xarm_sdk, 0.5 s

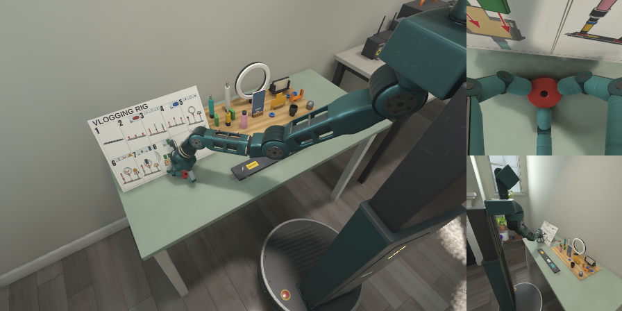R 395 500 2, 8 2 -100, -23 -97 -4, 35, tips 0 -26 137, 23 13 138, -23 13 138. Base. Camera -258 528 846, 62 -22 -76, -34 -94 0
arm.set_servo_cartesian([394.5, 499.8, 2.0, -177.8, -4.4, -13.2])
arm.set_gripper_position(203)
arm.move_thumb(0.0, -25.6, 137.2)
arm.move_index(22.6, 13.0, 137.5)
arm.move_middle(-22.6, 13.0, 137.6)
base.move(0.0, 0.0, 0.0)

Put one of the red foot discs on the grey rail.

arm.set_servo_cartesian([393.4, 499.4, 10.5, -177.9, -4.4, -13.2])
arm.set_gripper_position(117)
arm.move_thumb(0.0, -23.5, 135.1)
arm.move_index(17.6, 10.0, 133.5)
arm.move_middle(-18.8, 10.6, 134.9)
